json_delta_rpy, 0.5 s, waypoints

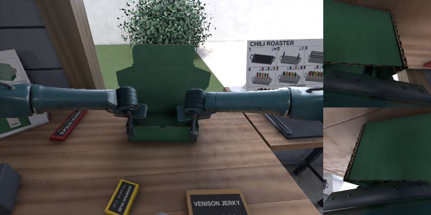R 583 -125 28, 56 -14 -81, -1 98 -18, 25. L 592 115 33, 58 8 -81, 5 99 13, 19. Base. Camera 112 -1 450, 79 0 -61, 0 -100 0

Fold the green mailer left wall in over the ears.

{"right": {"position": {"x": 0.9, "y": 0.1, "z": -13.0}, "rotation": {"roll": -0.3, "pitch": -0.9, "yaw": 0.3}, "grip": 0.22}, "left": {"position": {"x": 0.9, "y": 3.9, "z": -25.7}, "rotation": {"roll": 0.4, "pitch": 0.3, "yaw": 0.2}}, "base": {"forward": -0.1, "left": 0.1, "turn_left": 0.0}}
